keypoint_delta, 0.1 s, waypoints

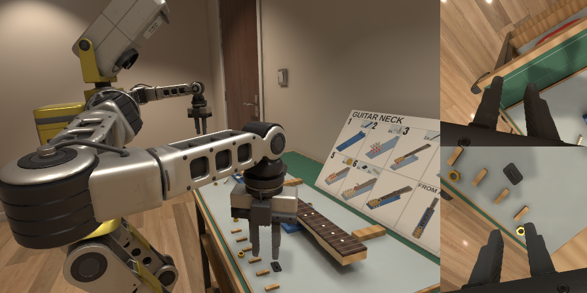R 61 310 401, 0 100 0, 95 0 -31, 25. L -109 238 1205, 0 100 1, 88 0 -48, 25. Base. Camera 402, -2 26 97, 100 8 0

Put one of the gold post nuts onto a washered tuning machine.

R499515483499500496500500502 L500500500500500500500501501 B500500500
